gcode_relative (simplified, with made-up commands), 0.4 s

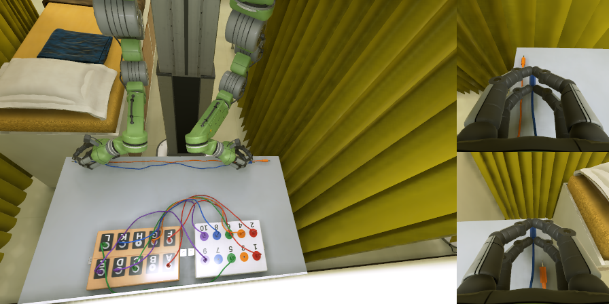R 348 -390 67, -1 -86 -50, -100 2 0, 0, tips 18 -5 146, 18 5 146, -18 8 147, -18 -8 147. L 359 256 69, 2 86 -50, 100 -2 0, 0, tips 18 4 146, 18 -6 146, -18 -8 146, -18 8 147. Base. Camera 795 4 851, -51 19 -84, 10 98 16

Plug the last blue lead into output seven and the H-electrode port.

T1 G91 G1 X24.7 Y18.2 Z26.2 A7.9 B-6.0 C-7.5 S0.0
T1 M100 (thumb) 0.0 3.1 -2.0
T1 M100 (index) 0.0 -4.6 -4.5
T1 M100 (middle) 0.0 -5.0 -3.9
T1 M100 (ring) 0.0 4.7 -4.3
T2 G91 G1 X26.5 Y-9.9 Z33.5 A-7.2 B-5.7 C5.3 S0.0
T2 M100 (thumb) 0.0 -3.3 -1.6
T2 M100 (index) 0.0 4.1 -3.0
T2 M100 (middle) 0.0 5.1 -3.0
T2 M100 (ring) 0.0 -4.5 -3.0
